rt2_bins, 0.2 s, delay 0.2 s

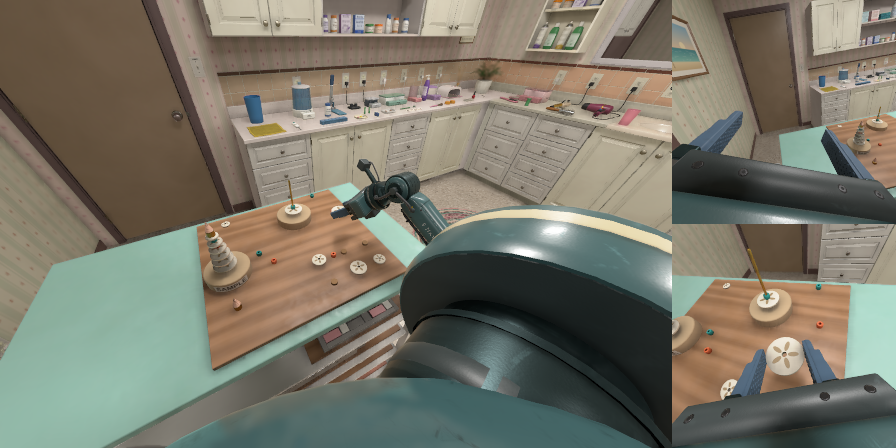R 466 -430 975, 76 15 -63, 20 -98 0, 50. L 338 367 1315, 93 -35 -7, -35 -86 -38, 110. Base. Head -43 40. Camera 92 -58 1363, 56 -52 -64, -68 -73 0

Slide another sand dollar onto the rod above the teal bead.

0 157 140 146 127 134 131 144 128 128 128 128 128 128 0 128 128 128 128 128
